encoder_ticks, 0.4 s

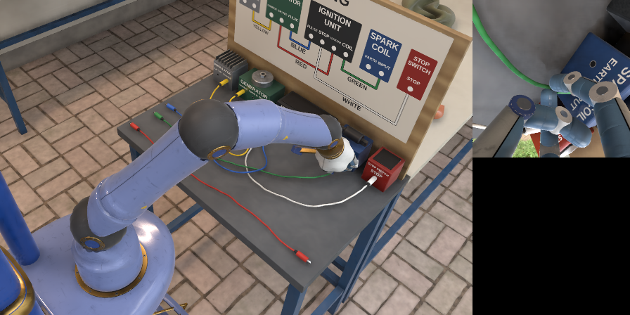R joints 50 34 33 96 -11 24 -17, 631 -213 36, 54 -1 -84, 84 -1 54, 14, tips 0 28 100, 10 1 144, -7 1 145. Torso joints 377. Base. Camera -163 -534 910, 52 44 -73, 69 -72 5
2617,2438,2426,3141,1921,2322,1855,14,0,28,100,10,1,144,-7,1,145,377,0,0,2048

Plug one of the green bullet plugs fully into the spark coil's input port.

2614,2440,2425,3138,1920,2319,1856,32,0,29,102,20,6,143,-19,11,146,377,0,0,2048
